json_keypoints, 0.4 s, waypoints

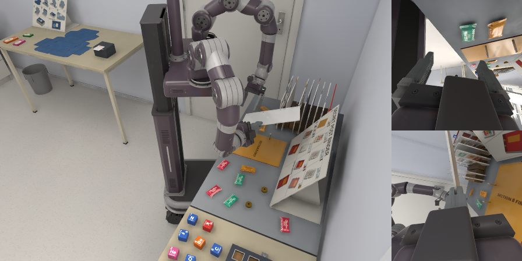R 294 -280 202, 70 70 -10, 23 -36 -90, 3. L 286 5 85, -37 -52 -77, 63 -75 21, 94. Base. Camera 100 -1232 1016, -6 75 -66, 100 4 -5
{"right": {"points": [209.3, -364.8, 214.0, 291.0, -276.1, 212.1, 296.2, -284.5, 191.0]}, "left": {"points": [330.2, 67.0, 177.5, 321.7, -38.3, 97.0, 250.3, 47.3, 73.1]}, "base": [0.0, 0.0, 0.000]}

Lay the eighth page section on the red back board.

{"right": {"points": [154.3, -350.8, 127.3, 249.7, -277.3, 129.3, 250.1, -280.0, 109.5]}, "left": {"points": [330.3, 67.1, 177.3, 321.7, -38.3, 96.9, 250.4, 47.4, 73.0]}}
